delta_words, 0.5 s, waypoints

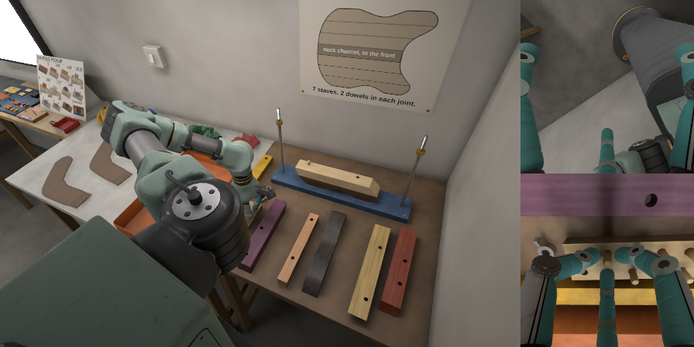R -116 742 584, 0 100 0, -84 0 -54, 20, tips 0 -18 147, 16 9 147, -16 9 147. L -574 255 76, 0 100 0, 60 0 80, 142, tips 0 82 147, 71 -41 147, -71 -41 147. Base. Camera 787, -8 70 71, 99 11 0

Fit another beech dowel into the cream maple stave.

R down 3 tipaway 0 close 20t500508499i492496498m508496498 L right 0 tipaway 0 B500500500
